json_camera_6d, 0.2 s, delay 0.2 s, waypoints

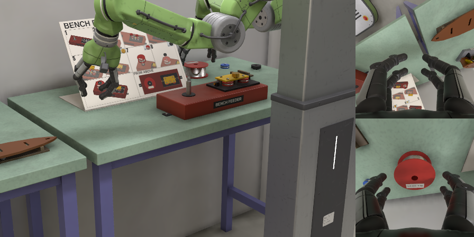R 71 -232 2177, -13 81 58, -91 14 -40, 118, tips 18 -67 146, 18 67 147, -18 67 146, -18 -67 147. L -220 -76 1461, -28 76 59, -95 -14 -27, 30, tips 18 23 146, 18 -23 146, -18 -23 147, -18 23 147. Base. Camera 569, 0 -94 -33
{"right": {"position": [0.071, -0.232, 2.177], "rotation": [0.398, 0.575, -0.715, -0.908, 0.138, -0.395], "gripper": 0.118, "thumb": [0.018, -0.067, 0.146], "index": [0.018, 0.067, 0.147], "middle": [-0.018, 0.067, 0.146], "ring": [-0.018, -0.067, 0.147]}, "left": {"position": [-0.220, -0.076, 1.461], "rotation": [0.123, 0.632, -0.765, -0.953, -0.140, -0.269], "gripper": 0.030, "thumb": [0.018, 0.023, 0.146], "index": [0.018, -0.023, 0.146], "middle": [-0.018, -0.023, 0.147], "ring": [-0.018, 0.023, 0.147]}, "base": [0.000, 0.000, 0.000]}

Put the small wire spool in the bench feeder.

{"right": {"position": [0.072, -0.201, 2.189], "rotation": [0.391, 0.577, -0.718, -0.912, 0.137, -0.386], "gripper": 0.118, "thumb": [0.018, -0.067, 0.146], "index": [0.018, 0.067, 0.147], "middle": [-0.018, 0.067, 0.146], "ring": [-0.018, -0.067, 0.146]}, "left": {"position": [-0.220, -0.076, 1.461], "rotation": [0.123, 0.632, -0.765, -0.953, -0.141, -0.269], "gripper": 0.030, "thumb": [0.018, 0.023, 0.146], "index": [0.018, -0.022, 0.146], "middle": [-0.018, -0.022, 0.145], "ring": [-0.018, 0.023, 0.147]}, "base": [0.000, 0.000, 0.000]}
